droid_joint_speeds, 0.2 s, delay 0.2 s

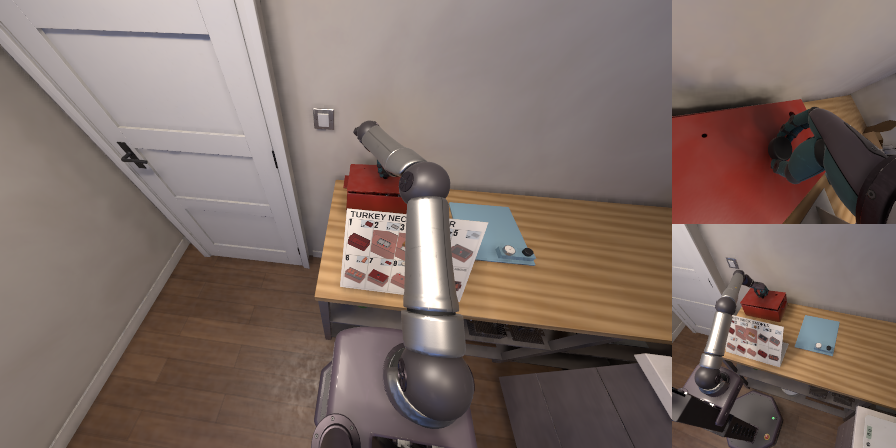R joints -5 67 25 39 -62 73 79, 770 53 179, -8 -7 -99, 64 -77 0, 31, tips 15 24 124, 24 70 126, 7 69 125, -10 43 56, -22 42 51. Torso joints 794. Base. Camera 19 164 792, 60 8 -80, 13 -99 0

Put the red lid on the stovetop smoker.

[0.10, -0.16, -0.04, 0.46, -0.05, -0.34, 0.36, 0.83, 0.000, 0.000, 0.000, 0.000, 0.000, 0.000, 0.000, 0.000, 0.000, 0.000, 0.000, 0.000, 0.000, 0.000, 0.000, 0.000, 0.000, 0.000, 0.00]
